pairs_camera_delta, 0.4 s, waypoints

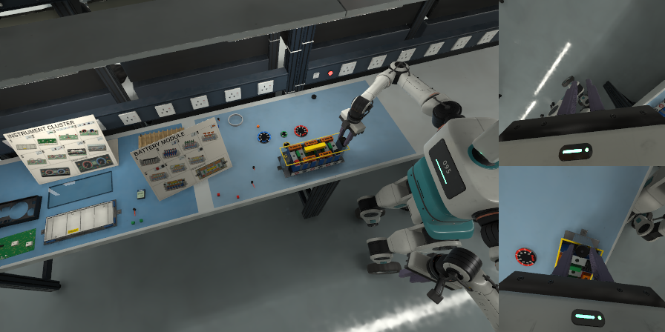R 483 -136 1343, 3 49 87, 42 79 -46, 39. L 519 361 858, 3 48 88, -89 -39 24, 22. Base. Camera 2004, -3 -48 -87

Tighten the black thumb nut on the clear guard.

R: position x=+0 y=+0 z=+0 rotation rx=+0.0 ry=-0.1 rz=-0.2 grip=-20 | L: position x=+0 y=+0 z=+0 | base forward=+0 left=+0 turn_left=+0.0
